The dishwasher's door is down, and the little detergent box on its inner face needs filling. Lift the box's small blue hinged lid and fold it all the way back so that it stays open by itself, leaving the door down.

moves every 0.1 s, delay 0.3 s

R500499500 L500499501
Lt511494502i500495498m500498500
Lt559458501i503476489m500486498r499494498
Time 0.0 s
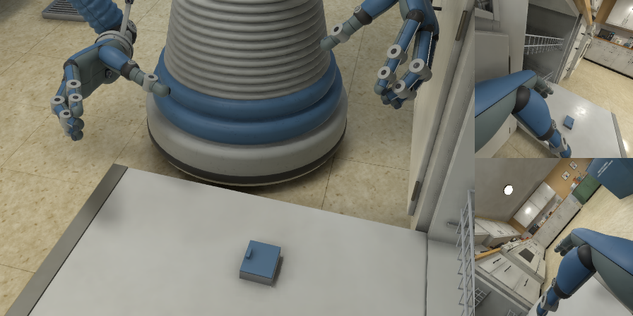C540 R439652475559510420420491440154t526483696i537667699m507668700r478668694e378563551 L554633478433568469456498590154t526517696i537333699m507332700r478331694e553521465

R500498501 Lt592411479i506455473m500464493r498481493
L500498500t579373447i509447462m501446481r494454477
Lt515366426i507465471m501444468r494454474
Lt471404443m501470479r494464473
Lt470456473i501492491m500484485r497486487
Lt485490496i498497496m500495495
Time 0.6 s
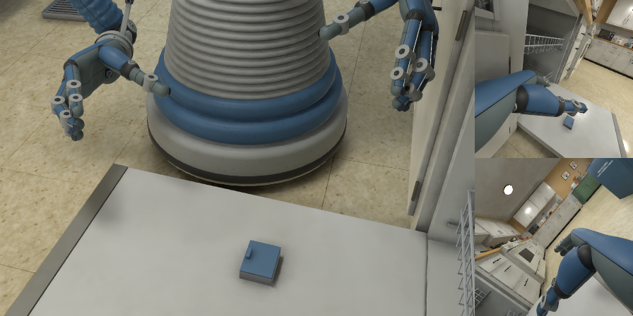C540 R439652475559510420420491440154t526483696i537667699m507668700r478668694e378563551 L554633478434568468456498590080t629384648i545281666m508274680r473287673e553521465

Lt497514512i489531524m499529519r501518515
Lt489535520i485587541m499616529r504584533
Lt472556517i489625529m502659476r509644496
Lt452567499i497602507m504624429r510633432
Lt458554489m504550430r508570418
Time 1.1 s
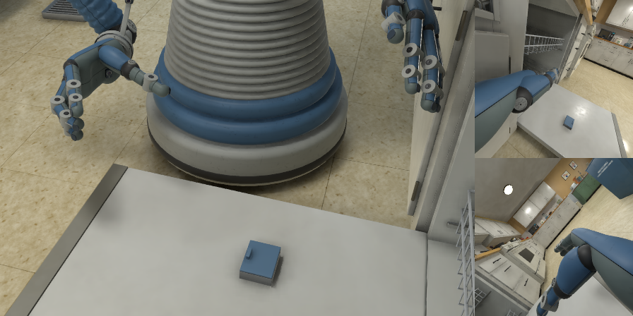C540 R439652475559510420420491440154t526483696i537667699m507668700r478668694e378563551 L554633478433568469456498590016t593354635i535319692m507306694r471304682e553521465

Lt471534489i501515496
Lt486512494i500502500m500501492
Lt488504495i500503499r500500496
L497503497498501498500t496501497
L491509493496503495500t498501497
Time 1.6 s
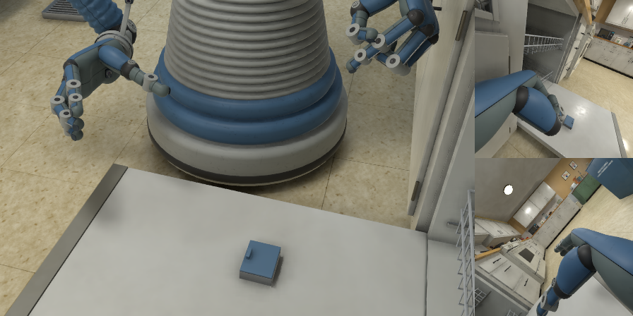C540 R439652475559510420420491440154t526483696i537667699m507668700r478668694e378563551 L554633478434568469456498590000t542430634i531419700m510430621r482436609e553521465

L483518486492506490500t498499497
L476525481490509486500t499499497i500501500
L473530477488511483500
L471532476487511482500
L470532475486511481500
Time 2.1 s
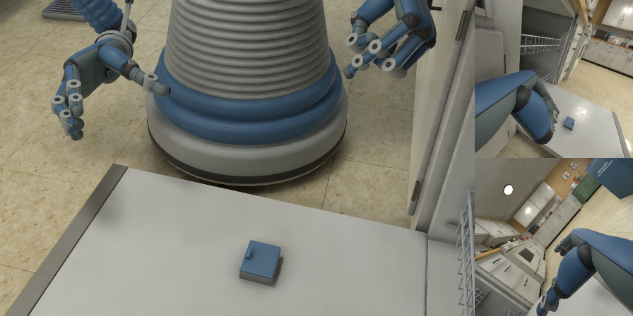C540 R439652475559510420420491440154t526483696i537667699m507668700r478668694e378563551 L551637475437570468460506592000t537430630i531422699m510430620r482436607e548523467

L470533476486510481500e464516520
L470533476486510481500e465516521
L470533476487510481500e467517522
L470533476487511481500
L470533476487511481500e478518521
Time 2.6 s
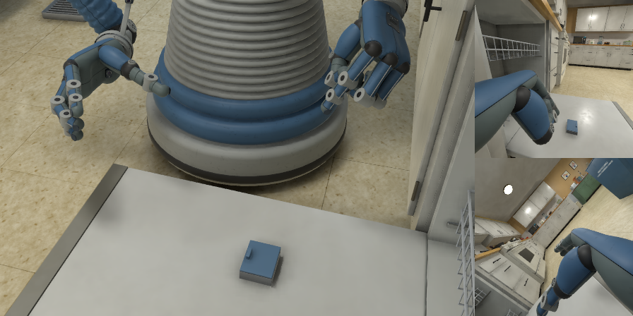C540 R439652475559510420420491440154t526483696i537667699m507668700r478668694e378563551 L540651464450578464480531593000t537430629i532423698m510430620r482436607e534529474

L470533477487511481500e490519516
L470533476486510482500e494520515
L471534477486510482500e500521513
L471534476486511482500e503523514
L471534477487511481500e503524516
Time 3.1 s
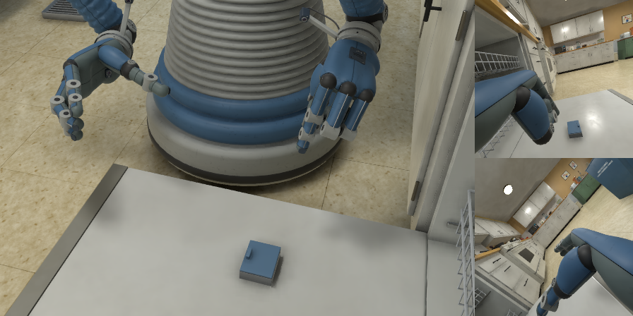C540 R439652475559510420420491440154t526483696i537667699m507668700r478668694e378563551 L527668452465582454509551585000t537430629i532423698m510430620r482436607e526537482

L471534477487511481500e507525515
L471534477487511482500e507527517
L472534477487511482500e507530521
L474531479488511484500
L478526482490509486500
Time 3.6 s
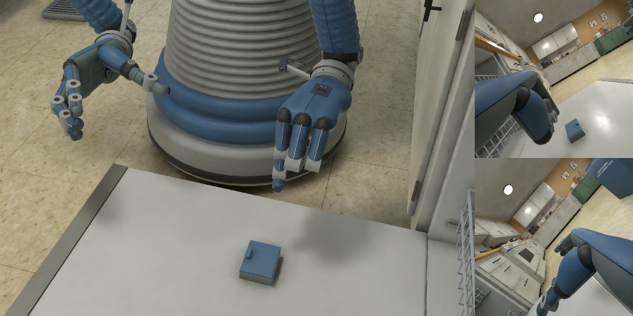C540 R439652475559510420420491440154t526483696i537667699m507668700r478668694e378563551 L516681442477580444533560572000t537430629i532423698m510430620r482436607e528548489

L484518488493507490500
hold
hold
hold
hold
